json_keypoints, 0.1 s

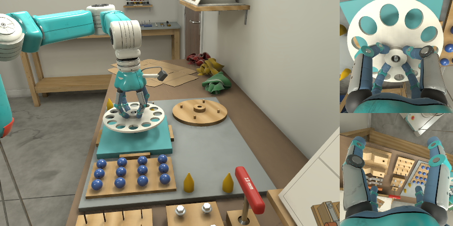R 405 -110 321, 0 0 -100, 0 100 0, 126, tips 0 -73 123, 72 0 123, 0 72 123, -72 0 123. L 363 381 98, 1 1 -100, 92 -39 0, 36, tips 0 24 123, 26 0 123, 0 -25 122, -24 0 123. Base. Camera 732 -188 425, -37 82 -45, 92 40 -2
{"right": {"points": [405.0, -110.4, 440.8, 404.8, -183.4, 320.8, 404.7, -37.3, 320.8], "thumb": [0.0, -72.6, 123.2], "index": [72.4, 0.0, 123.3], "middle": [0.0, 72.4, 123.3], "ring": [-72.4, 0.0, 123.3]}, "left": {"points": [362.8, 380.1, 217.7, 389.2, 369.9, 97.8, 337.7, 391.7, 97.6], "thumb": [0.0, 24.2, 122.7], "index": [25.7, 0.0, 122.6], "middle": [0.0, -25.2, 122.3], "ring": [-23.7, 0.0, 122.6]}, "base": [0.0, 0.0, 0.000]}

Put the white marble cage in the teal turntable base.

{"right": {"points": [404.6, -110.4, 440.9, 404.5, -183.4, 320.9, 404.4, -37.3, 320.9]}, "left": {"points": [362.3, 380.6, 194.4, 381.9, 373.5, 74.4, 343.8, 389.2, 74.3], "thumb": [0.0, 13.5, 118.5], "index": [10.0, 0.0, 116.6], "middle": [0.0, -10.3, 116.4], "ring": [-8.8, 0.0, 116.6]}}
